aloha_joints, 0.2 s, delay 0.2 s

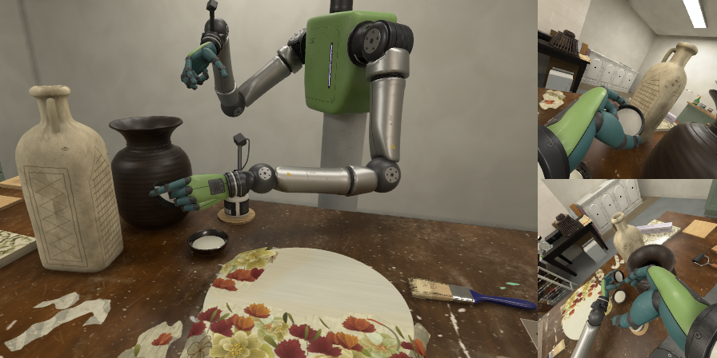R joints 48 13 -32 116 50 -91 85, 495 59 390, -17 80 -58, 97 2 -26, 72, tips 15 6 126, 23 92 126, 6 93 125, -10 40 64, -21 39 58. L joints 7 19 -10 93 -21 -14 106, 654 243 155, 77 -56 -30, -64 -72 -29, 43, tips 15 -8 125, 15 -87 127, 6 -45 63, -10 -43 56, -22 -42 51. Camera 731 992 452, -38 -86 -35, -92 40 1
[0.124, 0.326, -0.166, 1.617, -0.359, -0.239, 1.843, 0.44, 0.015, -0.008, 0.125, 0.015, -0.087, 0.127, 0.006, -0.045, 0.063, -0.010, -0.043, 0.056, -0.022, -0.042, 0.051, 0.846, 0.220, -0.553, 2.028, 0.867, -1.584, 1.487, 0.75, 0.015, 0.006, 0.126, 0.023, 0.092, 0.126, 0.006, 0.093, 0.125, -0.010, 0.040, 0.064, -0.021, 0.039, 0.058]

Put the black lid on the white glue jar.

[0.013, 0.212, -0.004, 1.672, -0.391, 0.354, 1.838, 0.29, 0.017, -0.037, 0.121, 0.017, -0.058, 0.123, 0.006, -0.045, 0.063, -0.010, -0.043, 0.056, -0.021, -0.042, 0.051, 0.990, 0.226, -0.572, 1.842, 1.189, -1.486, 1.412, 0.88, 0.015, -0.003, 0.125, 0.024, 0.096, 0.126, 0.007, 0.097, 0.125, -0.010, 0.040, 0.066, -0.021, 0.039, 0.060]
